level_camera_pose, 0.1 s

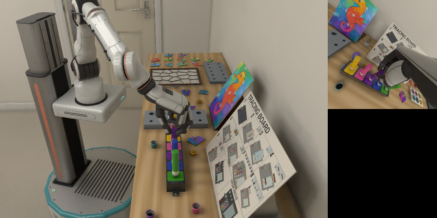R 23 607 858, 4 100 -3, 100 -4 1, 11, tips 22 51 176, 34 84 178, 8 82 178, -15 61 80, -31 59 73. Base. Camera 766, -1 52 86, 100 2 0
R506652465504600497600496501011t500500500i500500500m500500500r500500500l500500500 B500500500

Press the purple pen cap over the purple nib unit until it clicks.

R506655465504600497600496501000t503529489i497484494m499486493r500501499l501499500
